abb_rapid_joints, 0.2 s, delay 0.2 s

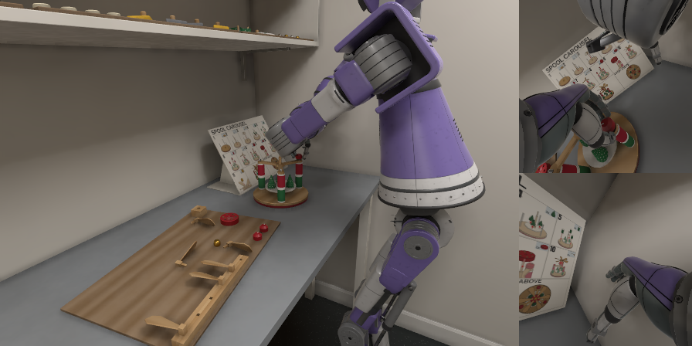R joints -63 132 30 108 25 -79 140, 490 -400 172, 27 -32 -91, 59 -69 42, 96, tips 15 -12 123, 21 106 124, 4 106 125, -13 107 122. L joints 65 -2 -83 97 15 -97 83, 384 -166 160, 2 -3 -100, -100 8 -2, 30, tips 15 -24 124, 23 -69 125, 6 -69 125, -10 -40 64. Torso joints 521. Base. Camera -135 899 501, 53 -78 -33, -84 -54 -4
T_ROB_R: MoveAbsJ [-63.5,132.1,30.1,107.8,25.1,-79.1,140.5], vmax, fine, tool0;
T_ROB_R: g_MoveTo 96.0;
T_ROB_R: Set_thumb [14.9,-12.1,123.0];
T_ROB_R: Set_index [21.1,105.7,124.2];
T_ROB_R: Set_middle [4.0,106.3,125.3];
T_ROB_R: Set_ring [-12.5,106.7,121.6];
T_ROB_L: MoveAbsJ [65.0,-2.4,-82.9,97.4,15.1,-96.9,83.0], vmax, fine, tool0;
T_ROB_L: g_MoveTo 29.7;
T_ROB_L: Set_thumb [15.0,-24.4,124.2];
T_ROB_L: Set_index [23.4,-69.0,125.0];
T_ROB_L: Set_middle [6.5,-69.3,125.2];
T_ROB_L: Set_ring [-10.2,-40.1,64.5];
Set_torso [520.8];
Set_base [0.0,0.0,0.0];

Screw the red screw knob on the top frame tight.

T_ROB_R: Set_thumb [14.9,-12.0,123.1];
T_ROB_R: Set_index [21.1,105.6,124.2];
T_ROB_R: Set_ring [-12.6,106.7,121.6];
T_ROB_L: MoveAbsJ [65.5,-2.5,-83.5,97.3,15.6,-96.9,83.3], vmax, fine, tool0;
T_ROB_L: g_MoveTo 25.6;
T_ROB_L: Set_thumb [14.9,-27.8,124.3];
T_ROB_L: Set_index [23.4,-66.5,125.0];
T_ROB_L: Set_middle [6.5,-66.2,125.2];
T_ROB_L: Set_ring [-10.2,-40.4,65.8];
Set_base [-0.1,0.2,0.0];
